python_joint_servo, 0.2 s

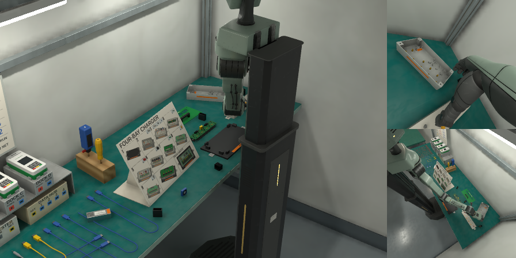R joints 55 32 81 7 -77 -11, 509 -541 104, -1 1 -100, 73 -68 -1, 115, tips 19 -22 142, 27 134 144, 5 135 144, -16 135 140. Torso joints 652. Base. Camera -1070 1482 1428, 57 -62 -53, -74 -68 0
arm.servo_j([0.965, 0.553, 1.409, 0.129, -1.343, -0.199])
arm.gripper.move(0.115)
arm.move_thumb(0.019, -0.022, 0.142)
arm.move_index(0.027, 0.134, 0.144)
arm.move_middle(0.005, 0.135, 0.144)
arm.move_ring(-0.016, 0.135, 0.140)
torso.move(0.652)
base.move(0.000, 0.000, 0.000)

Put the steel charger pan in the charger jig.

arm.servo_j([0.845, 0.625, 1.254, -0.015, -1.238, 0.012])
arm.move_thumb(0.019, -0.023, 0.142)
